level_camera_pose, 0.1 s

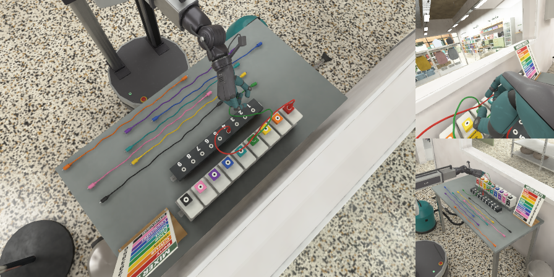R 145 664 314, 74 61 -29, -32 -7 -95, 7, tips 18 29 104, 18 67 105, 6 36 86, -8 31 79, -18 32 70. Base. Camera 948, 2 96 27, 100 -2 0
R536666328574561471468493405007t500500500i500500500m500500500r500500500l500500500 B500500500

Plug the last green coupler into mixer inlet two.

R542665345574565483487490401008r500500499l500500501
